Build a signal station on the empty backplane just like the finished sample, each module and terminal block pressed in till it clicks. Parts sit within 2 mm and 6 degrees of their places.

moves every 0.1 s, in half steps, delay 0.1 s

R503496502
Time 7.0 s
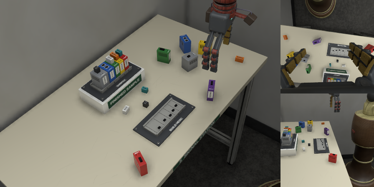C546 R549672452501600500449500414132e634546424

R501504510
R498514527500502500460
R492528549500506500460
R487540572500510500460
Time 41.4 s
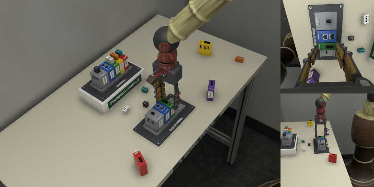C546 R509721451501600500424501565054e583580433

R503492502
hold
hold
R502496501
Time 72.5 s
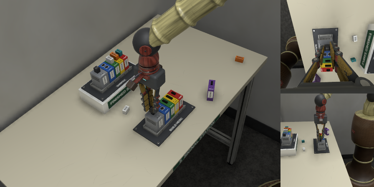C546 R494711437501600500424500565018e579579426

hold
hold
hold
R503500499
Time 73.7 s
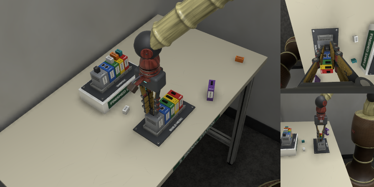C546 R494713437500600501424500565018e579580425

hold
hold
R504504500
R504510500500500500500
R502516501
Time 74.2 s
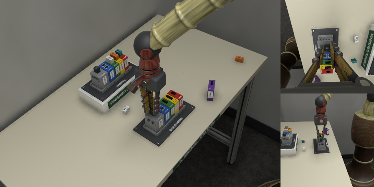C546 R494713437500600500424500565018e579581426

R502520501
hold
R504520500
hold
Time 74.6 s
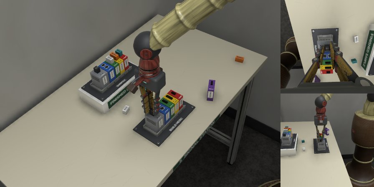C546 R494714437500600500424500565018e578582426

hold
R504512500
R504504500500500500514
hold
R504502500
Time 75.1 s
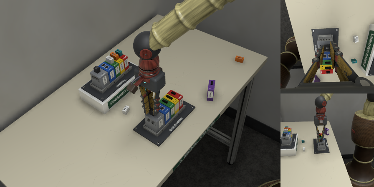C546 R494714437501600500424500565018e578582426

hold
hold
hold
R504492500
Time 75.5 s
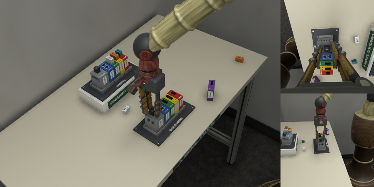C546 R494715437501600500424500565032e578581426

hold
hold
hold
R503476502
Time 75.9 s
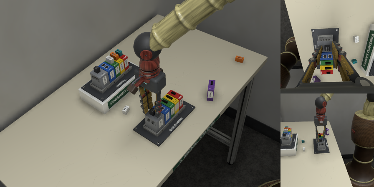C546 R494714437500600500424500565032e578581426

R503456507500500500504
R498448527499496502500
R496464553500492500500
R487490583500488500500
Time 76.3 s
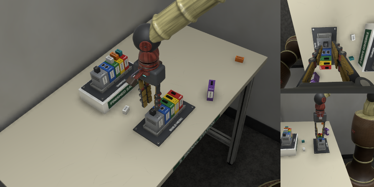C546 R494707440500600500423500564035e581578426

R483516602500486500500
R483536609500484500500
R484542607500482500500
R486544601502482501500
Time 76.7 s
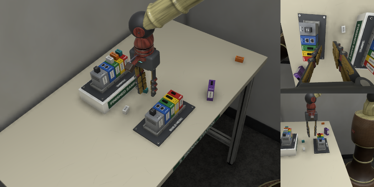C546 R490712461500600500417501556036e577583436

R486544597502484501500
R488540582502486501500
R492536568502490501500
R494528545
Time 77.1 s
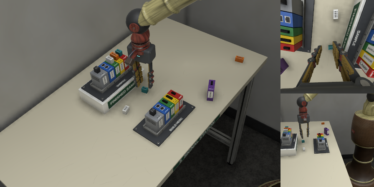C546 R487721479501600499411501546036e572594447

R498520527501498503500
R502508513
R502500504
R503496499
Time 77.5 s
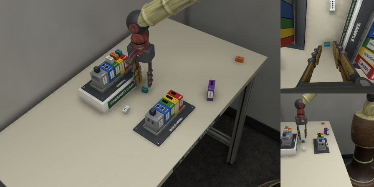C546 R486725484500600500411500545036e570599451

hold
hold
hold
R503508502
R504518500
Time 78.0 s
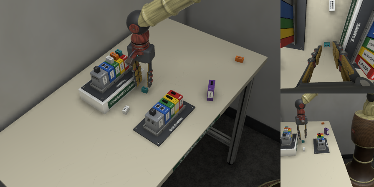C546 R486725484500600500411500545036e570599451

R504526500
R502524501
R503520499
R503514499500500500479
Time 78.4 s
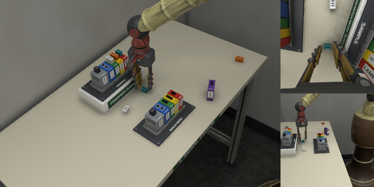C546 R486731484500600500411500545036e569602451

R503506499
R504502500
R504500500
hold
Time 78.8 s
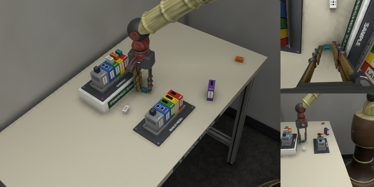C546 R486733484500600500411500545029e568604451

hold
hold
R507480497
R514462492
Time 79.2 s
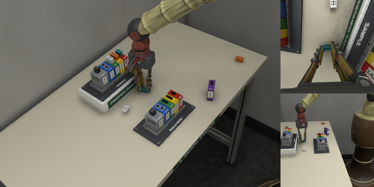C546 R487733484500600500411500545023e568604451

R530440478502506501500
R551432463500512500500
R562426451500516500500
R567428447498518499500
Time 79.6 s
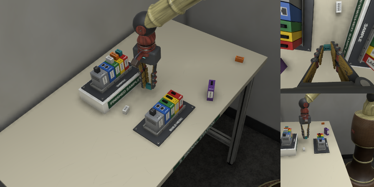C546 R493722479499600501413499550023e574593448

R568432445498520499500
R567436447499520497500
R565446450499518497500
R557460455498514496500
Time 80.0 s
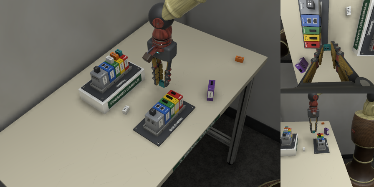C546 R506709467499600501421499561023e586577440

R544488466497508498500
R531510476498504499500
R516524489
R509524496
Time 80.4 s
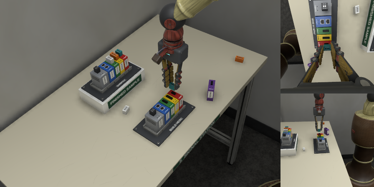C546 R514708460500600500424500565023e592571436

R504514500
hold
hold
hold
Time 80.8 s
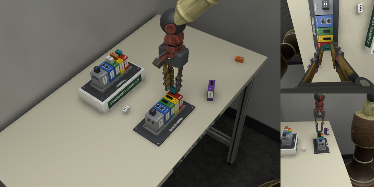C546 R514711460500600500424500565023e591572436

R502498501
R500502500
R502504501
R503504499
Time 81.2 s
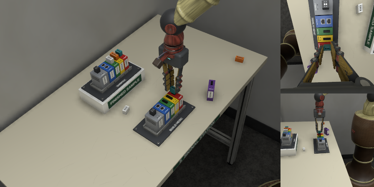C546 R514711460500600500424500565023e591572436

R504502500
R504504500
R503504502
R502506501
